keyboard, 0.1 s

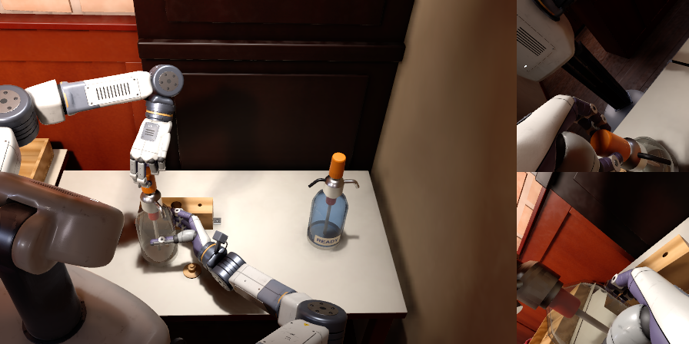R -212 1013 863, -99 0 11, 11 0 99, 89, tips 15 -8 124, 21 97 127, 4 95 126, -13 96 123, -28 104 102. L -224 835 865, 0 100 0, 29 0 96, 27, tips 22 -28 124, 23 -71 125, 4 -67 125, -10 -42 56, -22 -41 51. Base. Camera 1884, 2 69 73, 100 -4 0

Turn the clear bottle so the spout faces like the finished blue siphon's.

R> x15 L> z9 thumb -1 6 0 index 0 -4 0 middle 0 -4 0
